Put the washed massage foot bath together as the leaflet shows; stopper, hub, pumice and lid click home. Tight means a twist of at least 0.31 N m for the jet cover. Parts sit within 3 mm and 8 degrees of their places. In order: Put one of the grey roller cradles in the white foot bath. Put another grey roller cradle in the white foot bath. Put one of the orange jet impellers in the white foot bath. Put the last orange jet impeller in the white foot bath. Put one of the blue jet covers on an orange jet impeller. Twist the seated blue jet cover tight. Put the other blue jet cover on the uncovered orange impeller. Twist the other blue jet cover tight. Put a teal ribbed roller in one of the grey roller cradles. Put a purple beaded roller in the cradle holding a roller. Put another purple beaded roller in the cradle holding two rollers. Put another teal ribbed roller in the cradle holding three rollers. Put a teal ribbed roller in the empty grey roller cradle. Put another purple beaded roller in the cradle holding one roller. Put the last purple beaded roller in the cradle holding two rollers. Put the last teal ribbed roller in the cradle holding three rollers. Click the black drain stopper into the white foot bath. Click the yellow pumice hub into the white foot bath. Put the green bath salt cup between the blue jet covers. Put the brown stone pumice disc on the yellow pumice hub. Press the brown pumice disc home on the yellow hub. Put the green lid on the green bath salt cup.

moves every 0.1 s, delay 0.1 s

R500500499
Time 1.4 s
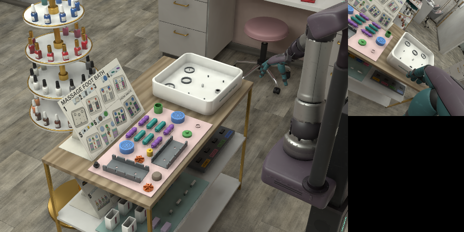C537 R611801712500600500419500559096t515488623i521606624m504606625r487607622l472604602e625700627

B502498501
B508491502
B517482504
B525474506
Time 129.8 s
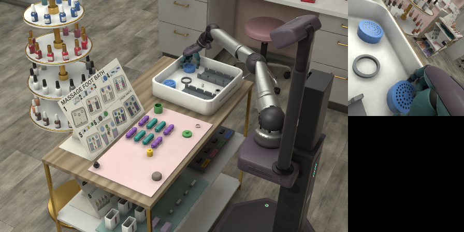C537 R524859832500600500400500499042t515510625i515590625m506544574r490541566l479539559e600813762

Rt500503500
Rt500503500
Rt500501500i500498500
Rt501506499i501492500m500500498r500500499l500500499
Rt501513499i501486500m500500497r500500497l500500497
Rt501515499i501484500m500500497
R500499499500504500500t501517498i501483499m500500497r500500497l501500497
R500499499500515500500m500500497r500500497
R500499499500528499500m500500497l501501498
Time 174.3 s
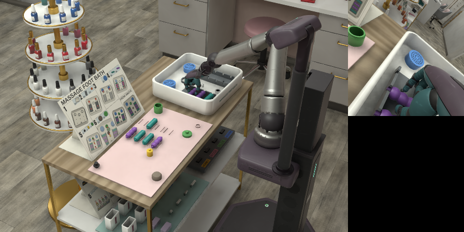C537 R525858772501600500417501556018t516523625i516568626m507545563r490543556l478542551e612756721

R481461476m499500506r500499503l501498504
R470466463500499500500m499500506r500500502l501499504
R463474454500498500500r500500502l501499504
R458483449r500500502
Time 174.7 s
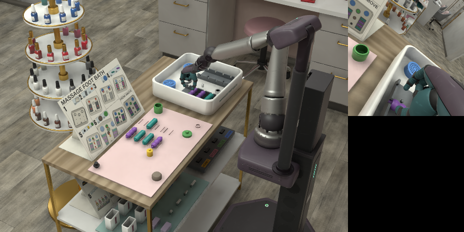C537 R521847767501600500417500556021t515522625i516572625m506544571r490541561l479539556e611752714

R457489447500498500500m500500502r500500502e475494483
R457494446r500500502l500500501e474497487
R456497447500498501500r500500502
R456500446
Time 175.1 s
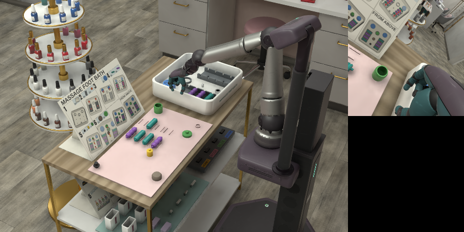C537 R504843749501600500416501554021t515522625i516572625m506544574r490541564l479539559e603750708

R456502446500498501500
R457506446r500499501
R458510447500498500500
R460518450
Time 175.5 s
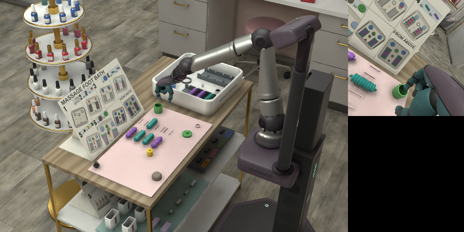C537 R489844732500600500415500552021t515522625i516572625m506544574r490540566l479539560e593750705

R464525455500498500500
R474529467e464512500
R484528479e472510501
R493520490e483507501
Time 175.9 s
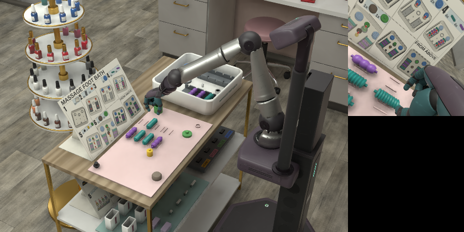C537 R478852719501600500414501551021t515522625i516572625m506544574r490540566l479539560e580754705

hold
R500504499
hold
hold
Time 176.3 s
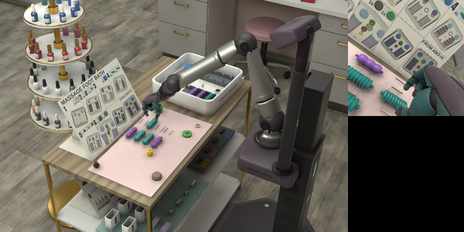C537 R477856717501600500414501551021t515522625i516572625m506544574r490540566l479539560e576755705

hold
R501506500
R501513500
R502520500
R502522500
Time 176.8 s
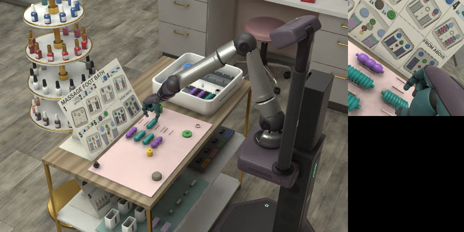C537 R476857717500600500414501551021t515522625i516572625m506544574r490540566l479539560e575756705

R501520500
R501516500
R501511500
hold
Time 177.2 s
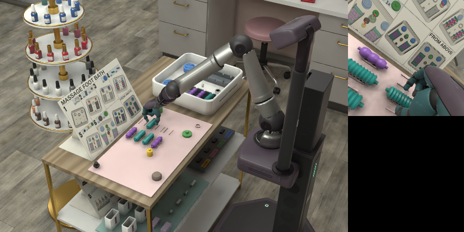C537 R476864717501600500414501551021t515522625i516572625m506544574r490540566l479539560e571757705

hold
hold
hold
Rt500506500i499496500
hold
